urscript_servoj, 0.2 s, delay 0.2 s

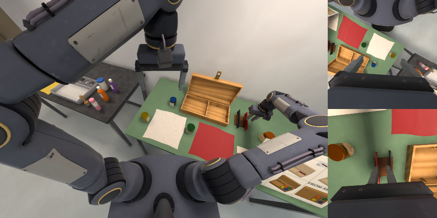R joints 63 48 34 65 -44 65 -5, 425 -612 115, -1 1 -100, 36 93 1, 22. L joints -53 17 0 71 -13 108 51, 309 4 540, 0 0 -100, 0 100 0, 110. Torso joints 586. Base. Head 0 55. Camera 44 -3 789, 57 0 -82, 0 -100 0
servoj([1.1079, 0.8335, 0.5851, 1.1259, -0.7611, 1.1381, -0.0826]) # right
rq_move(205) # right
servoj([-0.9231, 0.3015, 0.0062, 1.2350, -0.2194, 1.8807, 0.8913]) # left
rq_move(0) # left
set_torso([0.586])
set_base([0.000, 0.000, 0.0000])
set_head([-0.0017, 0.9612])

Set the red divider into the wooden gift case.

servoj([1.0940, 0.9230, 0.5599, 1.0157, -0.7692, 1.1242, -0.1123]) # right
set_base([0.000, 0.000, 0.0001])
